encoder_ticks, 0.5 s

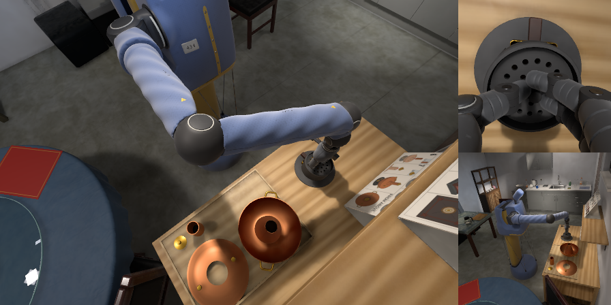R joints 100 9 -109 87 -67 12 80, 797 130 93, 0 11 -99, 2 99 11, 2, tips 0 -16 176, 15 0 174, -15 17 179. Torso joints 698. Base. Camera 869 -348 978, -37 20 -91, 61 79 -8
3183,2151,806,3032,1289,2180,2954,2,0,-16,176,15,0,174,-15,17,179,698,0,0,2048

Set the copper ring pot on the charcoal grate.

3230,2203,810,3080,1281,2192,2926,47,0,-41,176,15,33,177,-15,41,178,699,0,0,2048
